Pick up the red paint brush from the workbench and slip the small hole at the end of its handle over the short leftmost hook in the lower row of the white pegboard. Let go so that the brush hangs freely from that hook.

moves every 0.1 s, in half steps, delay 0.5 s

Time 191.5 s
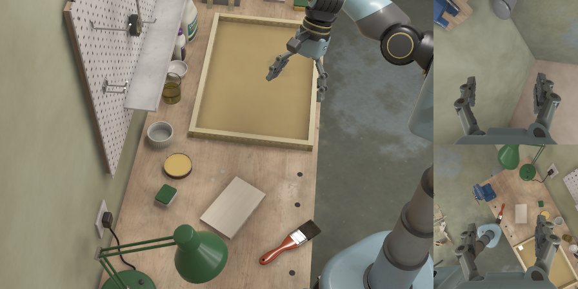C553 R548759490476590463418502557104e560734586 L656860348423550460561537430104e739844439

hold
R501500498500498500500
R506506492499494497500
R514514478498484492500
R524524463494474487500
R533530450491464482500
R543534440484456477500
R553536432477452473500
R560534425469450470500
R561528423462450467500
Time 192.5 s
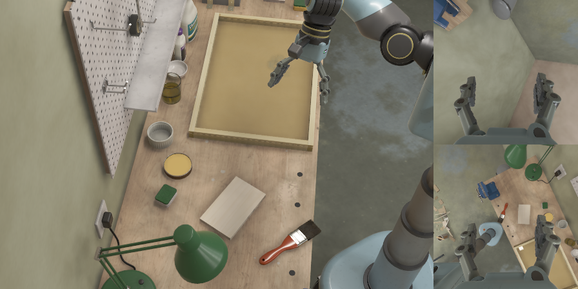C553 R550762485485590459412508548104e558735584 L656860348423550460561537430104e739844439

R558522421454456465500e466564468
R544516419447466465500e474566473
R526512421440480465500e477586473
R502514425438494466500e485602483
R474524430441512470500e496602488
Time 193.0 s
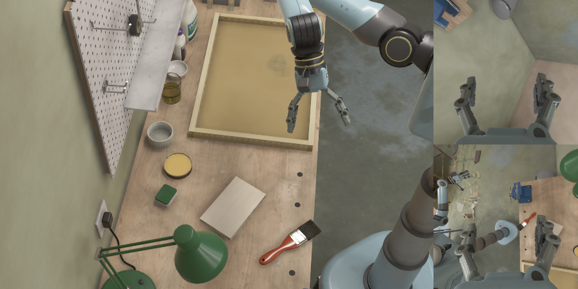C553 R564772466529576442407536500104e547749576 L656860348423550460561537430104e739844439

R448542437447530475500
R425568450458544479500
R410592466471554486500
R402626488488562492500 L502498501
R404654511503564495500
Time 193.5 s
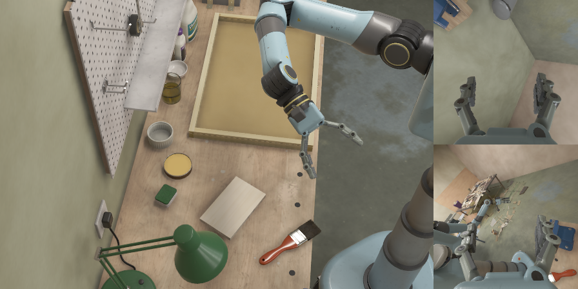C553 R569776447556531423422550464104e543767571 L656860348423550460561537430104e739844439

R415674534520562499500
R432684556531556501500
R452684572538546501500
R472676582543536500500e550536536 Le500504500
R489658584544528498500e553526533
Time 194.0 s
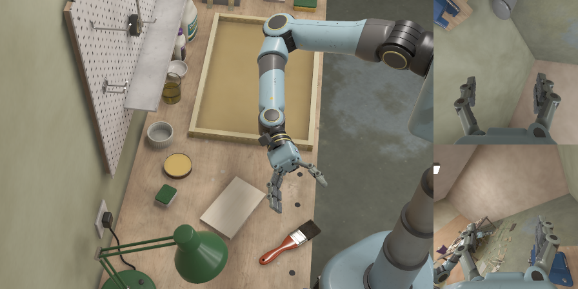C553 R547802439517501401416553486104e549794573 L656860348423550460561537430104e740845439

R507636584543520497500
R513612578537514498500
R514582562528510497500
R512554544521506497500
R507528522
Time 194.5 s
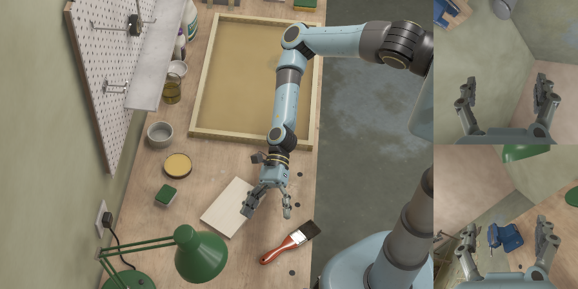C553 R533851456474530408421548538104e564811582 L656860348423550460561537430104e740845439

R503508507
hold
R500498500
hold
R500500500503500499460
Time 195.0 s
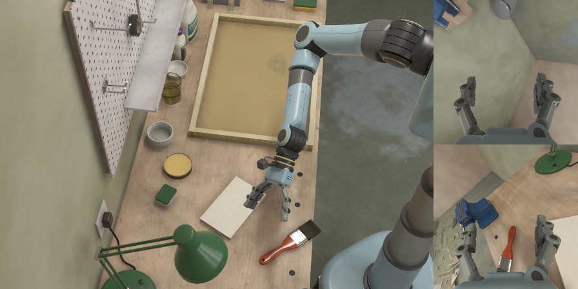C553 R536875473466554423427537558104e575815589 L656860348423550460561537430104e740844439

R503502499503502499460
R506508499506504499460
R507518500510506499460
R510526499517510499469
R513536494524512497500
R519544489528510494500
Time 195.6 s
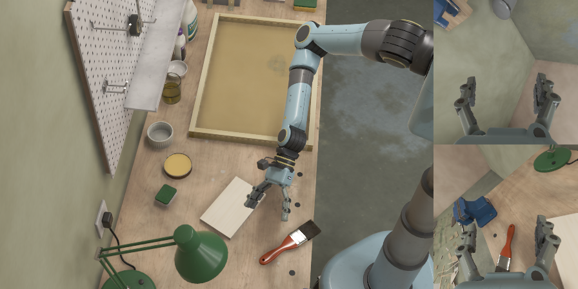C553 R536876473466555423427536558100e576815589 L656860348423550460561537430104e740844439

R522550486532510492500
R520552484533510491500
R518552483533508491500
R518550483533506491500
R518546483531506489500
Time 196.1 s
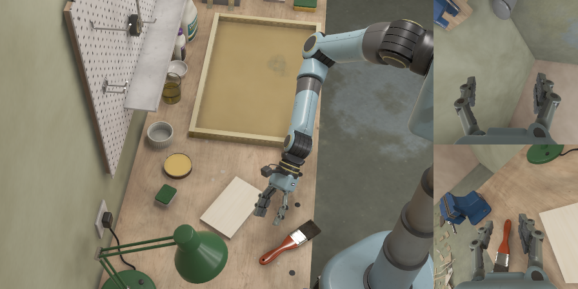C553 R538882472462564434432529567052e583825585 L656860348423550460561537430104e739844439

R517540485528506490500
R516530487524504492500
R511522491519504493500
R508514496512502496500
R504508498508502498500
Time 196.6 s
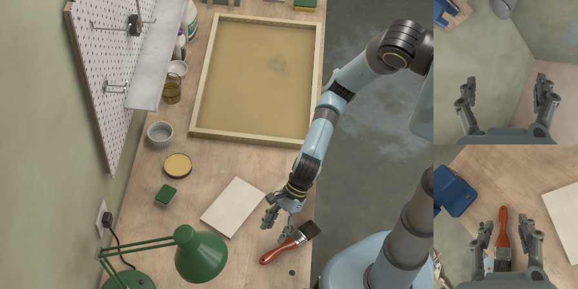C553 R544896468464584459440513579052e599844564 L656860348423550460561537430104e739844439

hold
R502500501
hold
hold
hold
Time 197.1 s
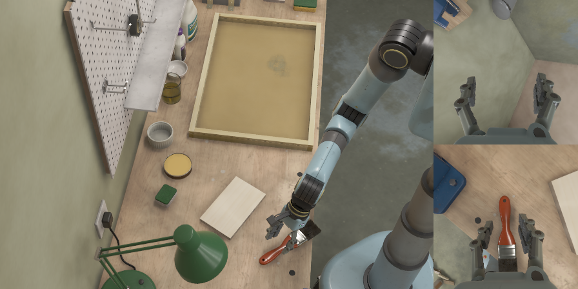C553 R548904465469592478443501582052e604850548 L656860348423550460561537430104e739844439

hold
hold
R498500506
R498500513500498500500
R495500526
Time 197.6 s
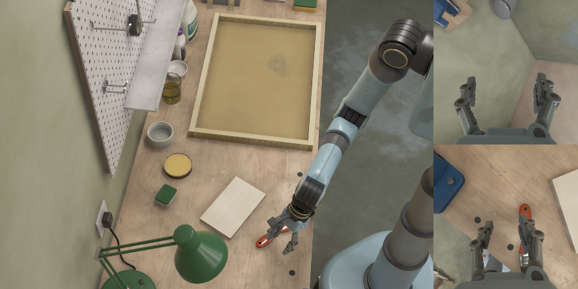C553 R548904465469593480444499583052e605850546 L656860348423550460561537430104e740844439

R493502536498496499500
R492502548500496500500
R492502555500496500500
R493502550500496500500
R493502543500496500500
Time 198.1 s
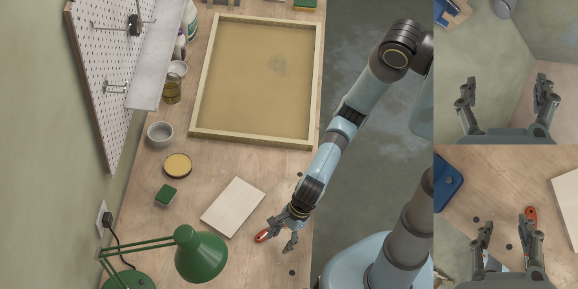C553 R548904466469593479443499582052e604850548 L656860348423550460561537430104e740844439

R494500530
R498500518500498500500
R500500507
hold
hold
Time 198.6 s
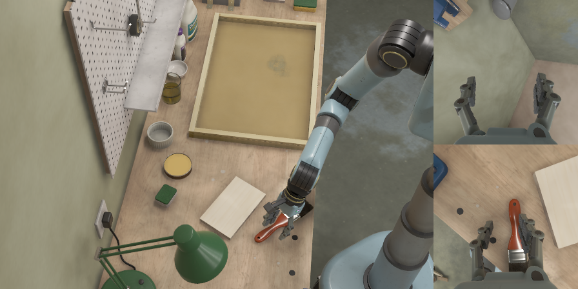C553 R545905479470593478440500580052e598844565 L656860348423550460561537430104e740844439

R500502500
R497506501
R496510499
R497510501
R497510501
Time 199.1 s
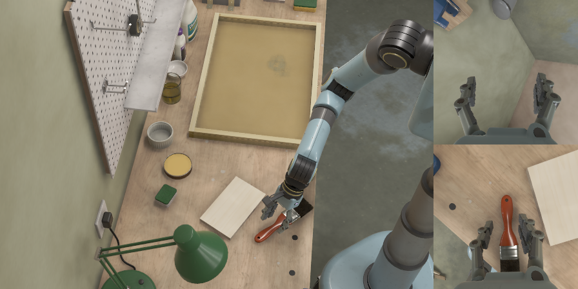C553 R545905483470593478439500579052e596842567 L656860348423550460561537430104e740844439

R497510501
R498510499
R500510500
R500512500
R500512500
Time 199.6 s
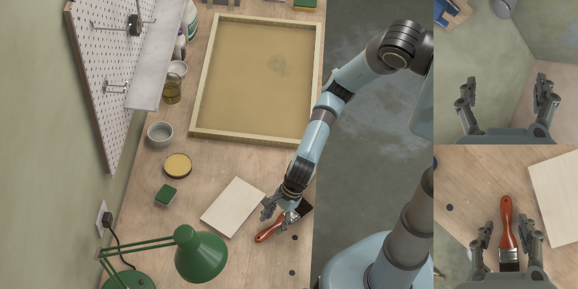C553 R544908483470593478439500579052e597843566 L656860348423550460561537430104e739844439

R500510500
R500508500
R502508501
R502508501
R500508500
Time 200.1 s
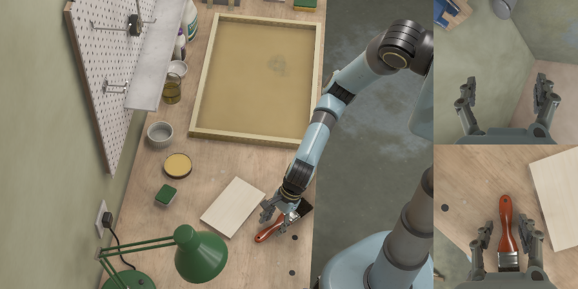C553 R544911483470593478439500579052e598844565 L656860348423550460561537430104e740844439

R500508500
R500508500
R502508501
R500500500
hold
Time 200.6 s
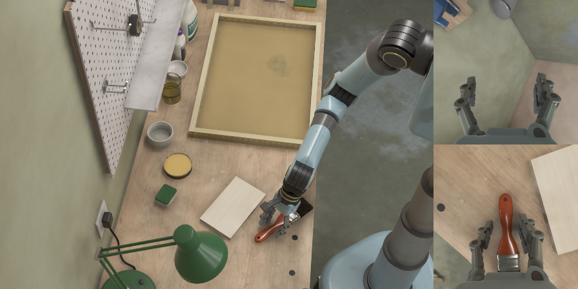C553 R544913483470593478439500579052e599844564 L656860348423550460561537430104e740844439

hold
hold
hold
hold
R502500501500500500460
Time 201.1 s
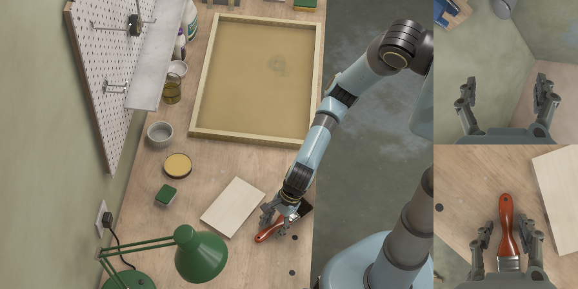C553 R544914482470593478439499579052e599844564 L656860348423550460561537430104e740844439

R502500501500500500460
R502500501498500499460
R500500500498500499461
hold
hold
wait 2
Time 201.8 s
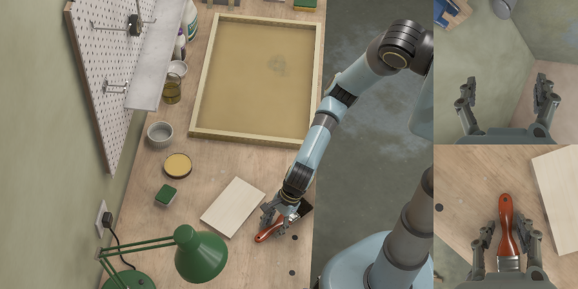C553 R544914483470593478439499579033e599844564 L656860348423550460561537430104e739844439

R498492499
R494482498500502500500
R488464499501504503500
R481446499501508506500
R469428499501510506500
R458416498501512506500
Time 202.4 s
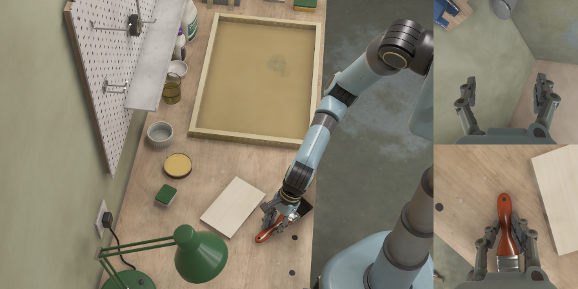C553 R544914483470593478439500579024e599844564 L656860348423550460561537430104e740844439

R451412498502516508500
R445410499502516508500
R442408500502516508500
R441410502501516510500
R440412503502516511500
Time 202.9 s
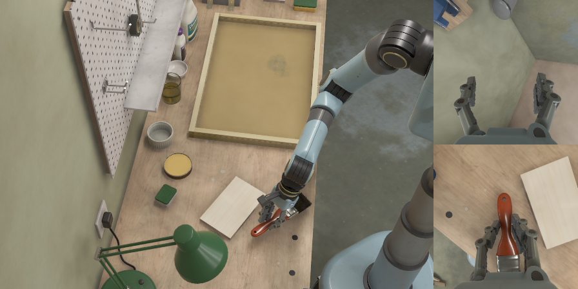C553 R540902483466592479443498582024e593841566 L656860348423550460561537430104e739844439

R440412503502516511500
R442410504501516510500
R443410506501516510500
R442410507501518510500
R441410509501518510500
